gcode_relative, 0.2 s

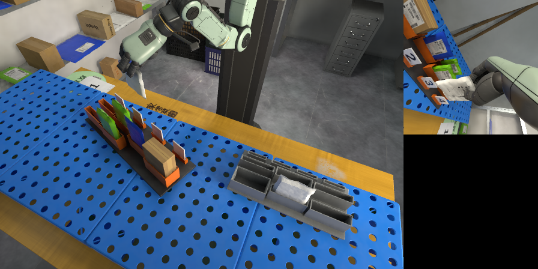R 487 -304 335, -16 -59 -79, 94 -33 6, 8, tips 20 42 148, 31 70 149, 8 69 150, -13 51 68. Camera 1048 94 774, -62 -18 -76, -29 96 1

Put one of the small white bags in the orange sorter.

G91 G1 X-4.5 Y-56.9 Z-4.9 A0.4 B-0.2 C-1.2 S0.0
